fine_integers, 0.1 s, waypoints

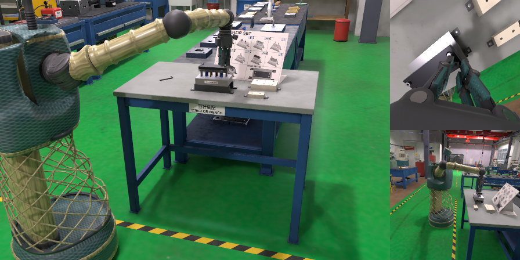R 866 -417 165, -3 1 -100, -42 -91 0, 18. Base. Camera -621 -1765 706, 62 66 -42, 72 -69 -3
86591,-41671,16452,-30660,6687,464,1800,0,0,0

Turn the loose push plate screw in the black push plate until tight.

86830,-41754,16410,-30342,7934,369,1100,-2,1,-4
